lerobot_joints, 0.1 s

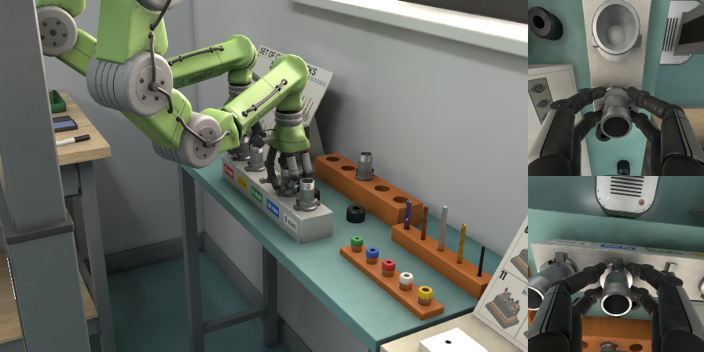R joints -25 -14 44 76 130 134 58, 424 -40 78, 1 0 -100, -12 99 0, 26, tips 19 -20 146, 18 22 146, -18 20 146, -18 -19 146. L joints 2 -34 71 62 42 -122 39, 424 207 79, 1 0 -100, -100 2 -1, 26, tips 19 21 145, 18 -21 146, -18 -19 146, -18 20 146. Torso joints 844. Base. Camera -199 -1179 655, 41 83 -39, 89 -45 -1
{"right_j1.pos": -24.7, "right_j2.pos": -14.4, "right_j3.pos": 44.4, "right_j4.pos": 76.1, "right_j5.pos": 130.1, "right_j6.pos": 134.2, "right_j7.pos": 57.7, "right_grip.pos": 21, "right_thumb_x.pos": 19.2, "right_thumb_y.pos": -19.9, "right_thumb_z.pos": 145.5, "right_index_x.pos": 18.4, "right_index_y.pos": 22.0, "right_index_z.pos": 145.6, "right_middle_x.pos": -18.4, "right_middle_y.pos": 19.9, "right_middle_z.pos": 145.6, "right_ring_x.pos": -18.4, "right_ring_y.pos": -19.5, "right_ring_z.pos": 145.6, "left_j1.pos": 1.8, "left_j2.pos": -34.3, "left_j3.pos": 71.1, "left_j4.pos": 62.3, "left_j5.pos": 42.4, "left_j6.pos": -122.3, "left_j7.pos": 39.0, "left_grip.pos": 21, "left_thumb_x.pos": 19.3, "left_thumb_y.pos": 21.3, "left_thumb_z.pos": 145.3, "left_index_x.pos": 18.4, "left_index_y.pos": -21.1, "left_index_z.pos": 145.6, "left_middle_x.pos": -18.4, "left_middle_y.pos": -19.2, "left_middle_z.pos": 145.8, "left_ring_x.pos": -18.4, "left_ring_y.pos": 19.9, "left_ring_z.pos": 145.7, "t1.pos": 844.1, "forward.pos": 0.0, "left.pos": 0.0, "turn_left.pos": 0.0}

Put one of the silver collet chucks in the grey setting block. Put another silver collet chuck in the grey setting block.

{"right_j1.pos": -24.7, "right_j2.pos": -14.4, "right_j3.pos": 44.2, "right_j4.pos": 76.1, "right_j5.pos": 130.2, "right_j6.pos": 134.0, "right_j7.pos": 57.9, "right_grip.pos": 21, "right_thumb_x.pos": 19.3, "right_thumb_y.pos": -21.0, "right_thumb_z.pos": 145.5, "right_index_x.pos": 18.4, "right_index_y.pos": 22.9, "right_index_z.pos": 145.5, "right_middle_x.pos": -18.4, "right_middle_y.pos": 21.0, "right_middle_z.pos": 145.6, "right_ring_x.pos": -18.4, "right_ring_y.pos": -20.5, "right_ring_z.pos": 145.6, "left_j1.pos": 1.9, "left_j2.pos": -34.0, "left_j3.pos": 70.6, "left_j4.pos": 62.1, "left_j5.pos": 42.1, "left_j6.pos": -121.8, "left_j7.pos": 38.7, "left_grip.pos": 21, "left_thumb_x.pos": 19.4, "left_thumb_y.pos": 22.4, "left_thumb_z.pos": 145.3, "left_index_x.pos": 18.4, "left_index_y.pos": -22.2, "left_index_z.pos": 145.6, "left_middle_x.pos": -18.4, "left_middle_y.pos": -20.2, "left_middle_z.pos": 145.8, "left_ring_x.pos": -18.4, "left_ring_y.pos": 20.5, "left_ring_z.pos": 146.2, "t1.pos": 843.7, "forward.pos": 0.1, "left.pos": 0.2, "turn_left.pos": 0.0}
